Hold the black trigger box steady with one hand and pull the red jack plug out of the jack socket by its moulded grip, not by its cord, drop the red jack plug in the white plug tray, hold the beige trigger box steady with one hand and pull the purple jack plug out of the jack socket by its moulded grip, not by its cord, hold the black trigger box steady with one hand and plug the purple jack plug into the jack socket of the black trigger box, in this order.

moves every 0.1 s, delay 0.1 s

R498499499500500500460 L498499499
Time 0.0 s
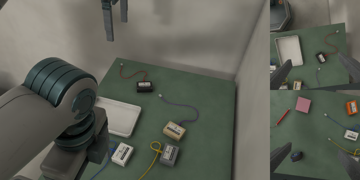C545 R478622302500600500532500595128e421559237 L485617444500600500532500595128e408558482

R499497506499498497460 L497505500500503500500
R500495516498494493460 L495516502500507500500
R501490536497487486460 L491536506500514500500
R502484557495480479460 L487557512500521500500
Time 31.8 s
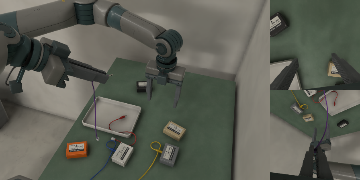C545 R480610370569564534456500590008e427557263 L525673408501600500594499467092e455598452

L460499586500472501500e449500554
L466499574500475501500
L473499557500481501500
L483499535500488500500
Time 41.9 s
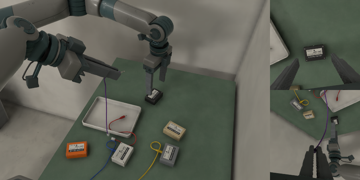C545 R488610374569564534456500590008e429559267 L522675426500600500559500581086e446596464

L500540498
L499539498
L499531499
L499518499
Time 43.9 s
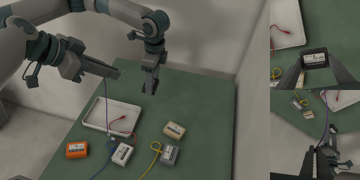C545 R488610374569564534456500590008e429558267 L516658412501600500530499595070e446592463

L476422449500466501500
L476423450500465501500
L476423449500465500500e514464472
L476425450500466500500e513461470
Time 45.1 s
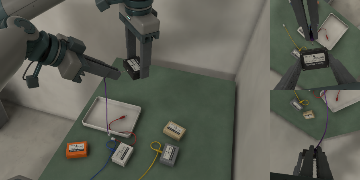C545 R488610374569564534456500590008e429558268 L502611381500600500456500590070e454568446

hold
hold
hold
hold
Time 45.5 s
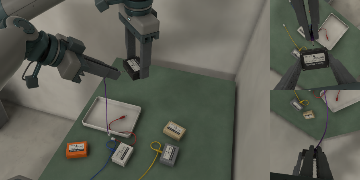C545 R488610374569564534456500590008e429558267 L502610381500600500456500590070e454568446

hold
hold
L498499500
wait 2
R500499500
R502499500
R504499501
R506498502501500500500
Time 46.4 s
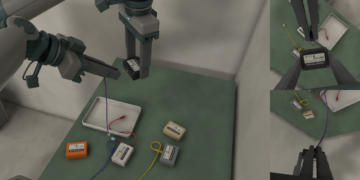C545 R488610374569564534456500590008e429559268 L502611381500600500456500590070e454568446

R507498503
R509498503
R509499504
R510498505500500500500
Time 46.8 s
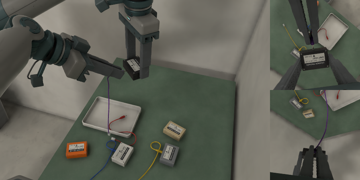C545 R491610375569564534456500590008e429559269 L502611381500600500456500590070e454568446

R511498505
R511498505
R510498504
R509498504
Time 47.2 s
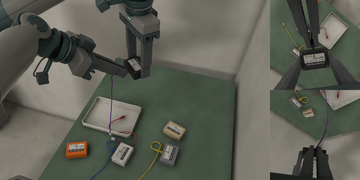C545 R493610377568565534456500590008e430560271 L503611381501600501455500589070e454568446

hold
R503498501
R499498499
R495498497
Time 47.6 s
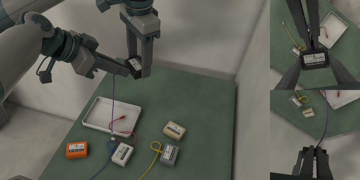C545 R495610377568565534456500590008e430560272 L504611382502600501455500589070e454568446

R493498496
R492498495
hold
hold
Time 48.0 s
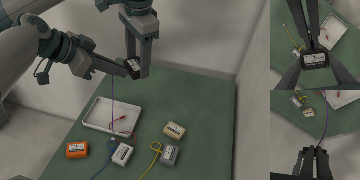C545 R493610376569564534456500590008e430560270 L502610381500600500456500590070e454568446

hold
hold
R496498498500500500515
R496498498500500500514
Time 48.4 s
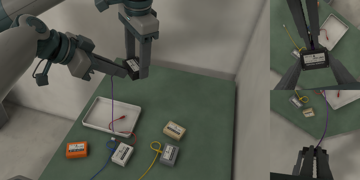C545 R493610376569564534456500590008e430560270 L502610380500600500456500590070e454568446

hold
hold
R496497499
R492494497
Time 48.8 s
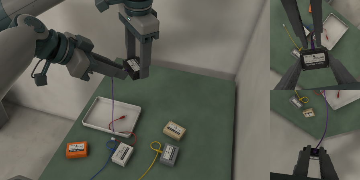C545 R492610376569564534456500590022e429560269 L502611381500600500456500590070e454568446

R484487493
R474480488
R463475482500500500538 L498498504500503500500
R451473476 L497499512500509500500
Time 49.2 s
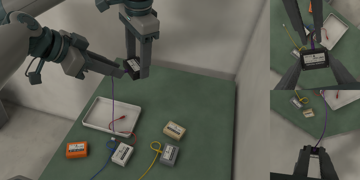C545 R488606374569564534456500590022e427555266 L502611381500600500456500590070e454568446

R447476475 L497500530500520499500
R451480477 L497502551500533499500
R462486483 L497503569500544500500e474517541
R477492490 L496504580500551500500e470519544
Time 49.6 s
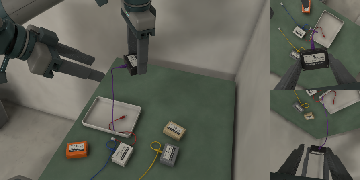C545 R474599367569564535456499590060e424550259 L502611388501600500472500596070e451570451

L496505583501554500500e467518543
L497508581501554500500
L500521569501549500500
L506540552501541500500
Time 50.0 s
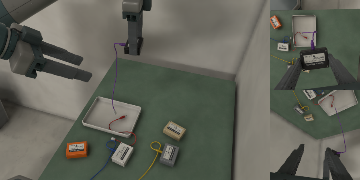C545 R469598365569564534456500590060e422547257 L501613413501600499527501596070e441576466

L511560535501533500500
L516575522501527499500
L519583515501524499500
L519586511500522499500e501523502
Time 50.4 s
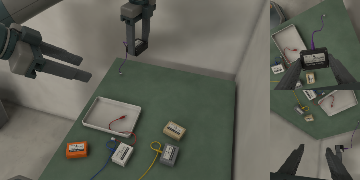C545 R469598364569564534456500590060e422547257 L504629427500600500563501578070e436585472

L519587510500522499500
L520588509500521499500
L519587509500520499500
L518584508500518499500
